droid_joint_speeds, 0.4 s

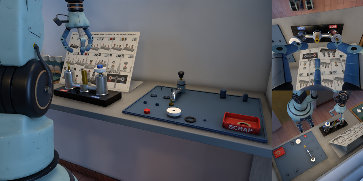R joints -30 1 102 -6 68 -24, 354 194 203, 0 0 -100, 56 83 0, 57, tips 0 -36 138, 32 18 138, -32 18 138. Torso joints 193. Base. Camera -257 -404 308, 83 46 -32, 48 -88 -2

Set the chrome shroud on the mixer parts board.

[-0.33, 0.31, -0.28, -0.06, 0.01, 0.25, 0.60, 0.000, 0.000, 0.000, 0.000, 0.000, 0.000, 0.000, 0.000, 0.000, 0.000, 0.000, 0.000, 0.000]
